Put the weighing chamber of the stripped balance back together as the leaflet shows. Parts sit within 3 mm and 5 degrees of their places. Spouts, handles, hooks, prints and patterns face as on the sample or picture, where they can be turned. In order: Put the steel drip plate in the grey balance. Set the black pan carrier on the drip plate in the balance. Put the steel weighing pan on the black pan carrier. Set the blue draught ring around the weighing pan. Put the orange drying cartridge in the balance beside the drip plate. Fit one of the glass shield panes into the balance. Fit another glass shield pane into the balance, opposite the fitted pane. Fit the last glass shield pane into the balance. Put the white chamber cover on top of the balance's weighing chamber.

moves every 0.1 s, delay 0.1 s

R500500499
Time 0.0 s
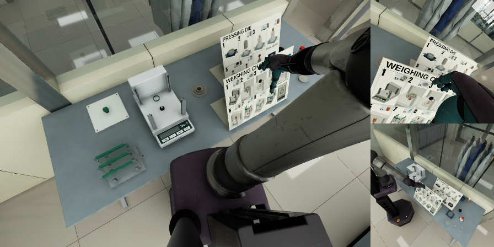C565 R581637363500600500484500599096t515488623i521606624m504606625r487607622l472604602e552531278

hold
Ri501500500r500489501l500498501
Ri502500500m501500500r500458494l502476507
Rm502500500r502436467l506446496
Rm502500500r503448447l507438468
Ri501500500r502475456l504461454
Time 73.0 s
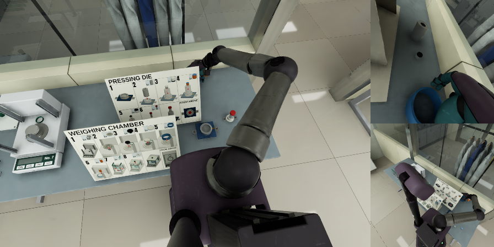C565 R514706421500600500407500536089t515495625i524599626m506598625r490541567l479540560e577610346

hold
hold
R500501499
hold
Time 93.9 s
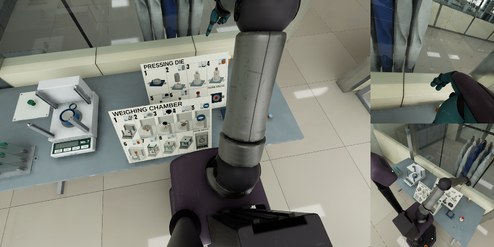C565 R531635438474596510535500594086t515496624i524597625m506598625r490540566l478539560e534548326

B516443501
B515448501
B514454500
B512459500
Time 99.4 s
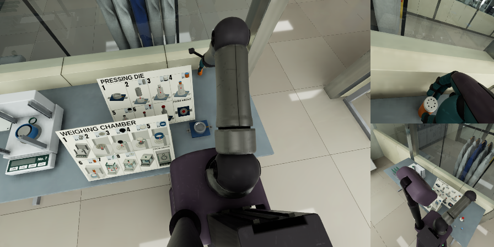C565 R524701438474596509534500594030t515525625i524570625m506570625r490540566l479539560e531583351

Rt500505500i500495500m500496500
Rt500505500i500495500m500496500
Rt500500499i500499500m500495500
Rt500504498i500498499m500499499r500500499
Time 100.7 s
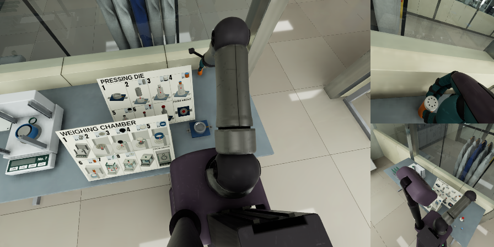C565 R524701438474596509534500594022t515529624i524566626m506567625r490540560l479540554e531583351

R500498499l500501498
R500491499
R500481499t501510498i500495499r499501499l500501499
R500467498500505500500l500501499
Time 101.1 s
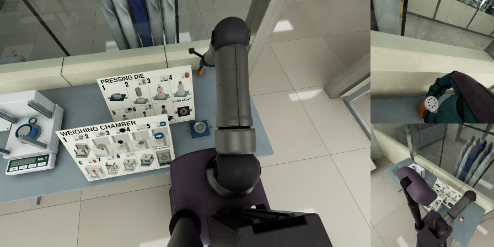C565 R524701438474596509534500594022t515529624i523566625m506566625r490541557l479540552e531582351

R499456496500510500500
R497450494500516500500m500495499r500501499
R495449492500520499500t501511497i499494499l500501500
R493451491500522499500r500502499
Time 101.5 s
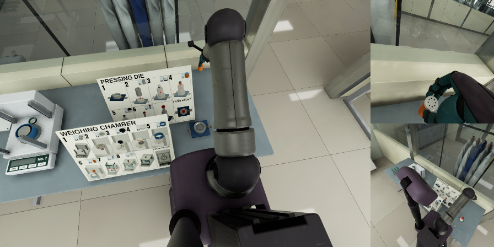C565 R524689437475596511542500591022t515529624i524566625m506567625r490542557l478541551e523574346

R492452490500524499500m500495498
R492454490501524499500
R491457489501525499500
R491458489501524499500
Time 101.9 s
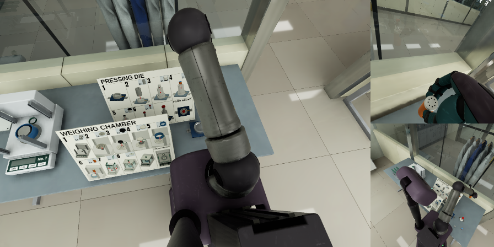C565 R522675434479596517563500577022t515529624i524566625m506567625r490543556l478542551e500569336

R490459488501524499500
R491459488500524499500
R491459488500525499500
R491457487500525499500
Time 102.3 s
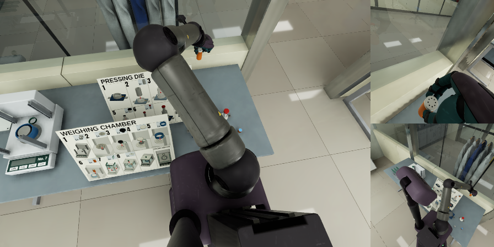C565 R519662431485596522581499558022t515529624i524566625m506567625r490543556l478542551e483572326

R490457486500524498500
R489453486500524498500
R488450485500523499500
R489448484500519499500
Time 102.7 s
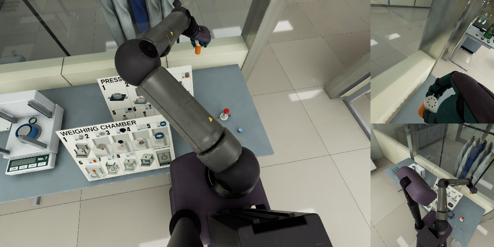C565 R516648427493596525594498534022t515529624i524566625m506567625r490543556l478542551e474575319

R490449484500513499500
R492456486500508500500
R494466490
R497480494
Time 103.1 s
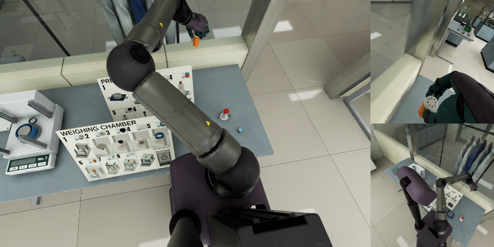C565 R512633423498596527598497518022t515529624i524566625m506567625r490543556l478542551e472572314

R499490497
Rt502510497
hold
hold
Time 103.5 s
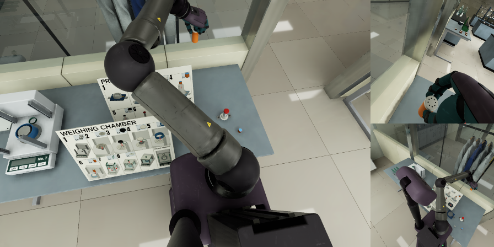C565 R511628422498596526599497516022t515529624i524566625m506567625r490543556l478542551e473570313

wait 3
R502499499
hold
hold
B500501500
B499505500
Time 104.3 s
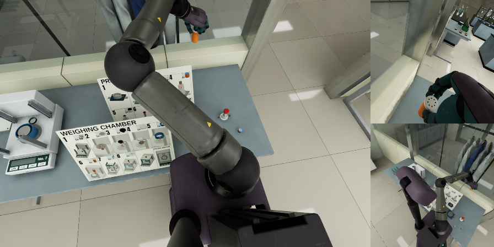C565 R511628421498596526599497516022t516529624i524566625m506566625r490543556l478542551e473570313

B498510500
R500499498 B497515500
B496519500
B495524500
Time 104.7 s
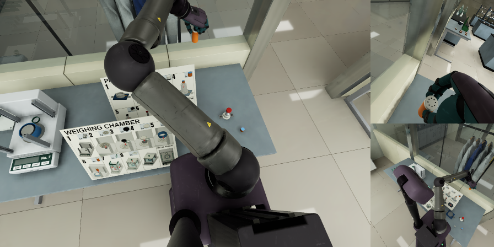C565 R511628421498596526599497516022t516529624i524566625m506566625r490543556l478542551e473570313

B495529500
B494534500
B493538500
B492542500
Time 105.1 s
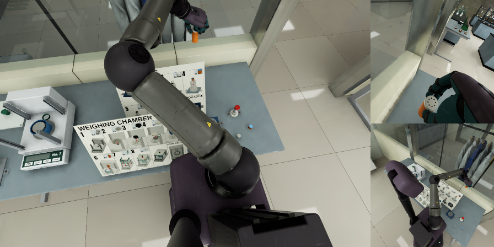C565 R511628421498596526599497516022t516529624i524566625m506566625r490543556l478542551e474570313

B491546500
B490549500
B490553500
B489556500
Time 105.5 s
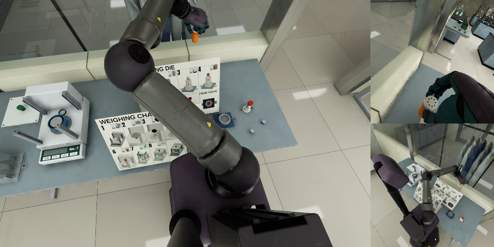C565 R511628421498596526599497516022t516529624i524566625m506566625r490543556l478542551e475570314

B489559500
B488562500
B488564500
B487566499
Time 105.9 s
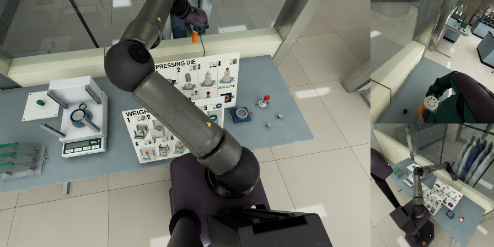C565 R511628421498596526599497516022t516529624i524566625m506566625r490543556l478542551e476570314

B487568500
B487569500
B487570500
B486570500
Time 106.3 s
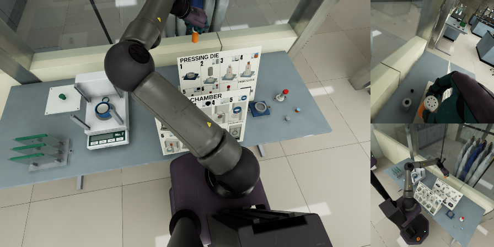C565 R511628421498596526599497516022t516529624i524566625m506566625r490543556l478542551e476570314

B486571500
B487571500
B487571499
B487570500
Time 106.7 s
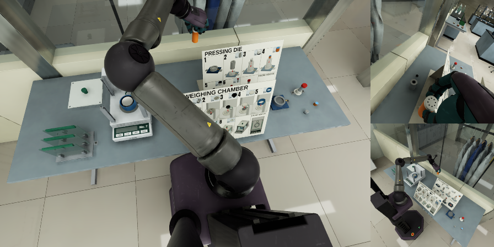C565 R511627421498596526599497516022t516529624i524566625m506566625r490543556l478542551e477570314

B487568500
B487567500
B487565500
B488563500
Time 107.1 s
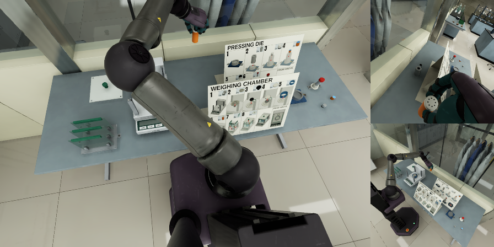C565 R511628421498596526599497516022t516529624i524566625m506566625r490543556l478542551e476570314

B489560500
B489558500
B489555500
B490552500
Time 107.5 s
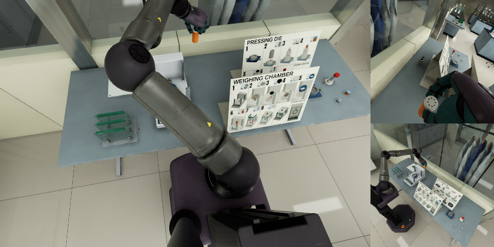C565 R512628421498596526599497516022t516529624i524566625m506566625r490543556l478542551e476570314

B491548500
B491544500
B492540499
Rt500510498i499493498 B493536499
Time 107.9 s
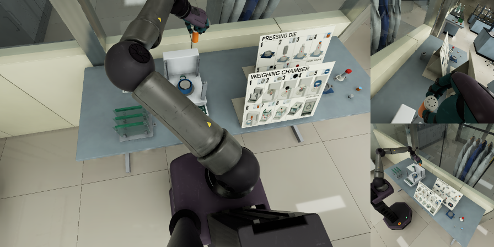C565 R512628421498596526599497516022t516529624i524566625m506566625r490543556l478542551e475570314

B494531500
B495527500
B496522500
B497517500
